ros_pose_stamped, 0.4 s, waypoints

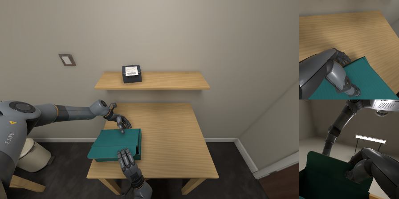R 370 142 945, 85 51 14, -16 0 99, 0, tips 18 40 123, 24 57 125, 6 53 124, -13 52 120. L 549 154 886, -62 -53 -58, -76 20 62, 83, tips 17 3 123, 28 -96 125, 6 -96 125, -17 -96 121. Base. Head 0 42. Camera 134 0 1521, 74 0 -67, 0 -100 0
right_pose: {position: {x: 0.3695, y: 0.1419, z: 0.9445}, orientation: {x: 0.300, y: 0.584, z: 0.641, w: 0.398}}
right_gripper: {position: 0.0000}
right_thumb: {thumb_x: 0.0176, thumb_y: 0.0405, thumb_z: 0.1232}
right_index: {index_x: 0.0244, index_y: 0.0570, index_z: 0.1247}
right_middle: {middle_x: 0.0056, middle_y: 0.0534, middle_z: 0.1241}
right_ring: {ring_x: -0.0130, ring_y: 0.0518, ring_z: 0.1200}
left_pose: {position: {x: 0.5491, y: 0.1543, z: 0.8860}, orientation: {x: 0.631, y: -0.627, z: -0.037, w: 0.454}}
left_gripper: {position: 0.0827}
left_thumb: {thumb_x: 0.0167, thumb_y: 0.0031, thumb_z: 0.1234}
left_index: {index_x: 0.0281, index_y: -0.0959, index_z: 0.1250}
left_middle: {middle_x: 0.0056, middle_y: -0.0962, middle_z: 0.1247}
left_ring: {ring_x: -0.0170, ring_y: -0.0963, ring_z: 0.1211}
base: {forward: 0.0000, left: 0.0000, turn_left: 0.000}
head: {pan: 0.000, tilt: 0.733}

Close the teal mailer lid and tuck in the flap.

right_pose: {position: {x: 0.3775, y: 0.1419, z: 0.9445}, orientation: {x: 0.299, y: 0.583, z: 0.641, w: 0.400}}
right_gripper: {position: 0.0008}
right_thumb: {thumb_x: 0.0183, thumb_y: 0.0554, thumb_z: 0.1176}
right_index: {index_x: 0.0235, index_y: 0.0431, index_z: 0.1191}
right_middle: {middle_x: 0.0056, middle_y: 0.0472, middle_z: 0.1207}
right_ring: {ring_x: -0.0131, ring_y: 0.0512, ring_z: 0.1196}
left_pose: {position: {x: 0.5490, y: 0.1544, z: 0.8861}, orientation: {x: 0.632, y: -0.630, z: -0.033, w: 0.451}}
left_gripper: {position: 0.0831}
left_thumb: {thumb_x: 0.0166, thumb_y: 0.0031, thumb_z: 0.1233}
left_index: {index_x: 0.0278, index_y: -0.0962, index_z: 0.1249}
left_middle: {middle_x: 0.0056, middle_y: -0.0962, middle_z: 0.1246}
left_ring: {ring_x: -0.0168, ring_y: -0.0965, ring_z: 0.1210}
base: {forward: -0.0001, left: 0.0000, turn_left: 0.000}
head: {pan: -0.002, tilt: 0.733}
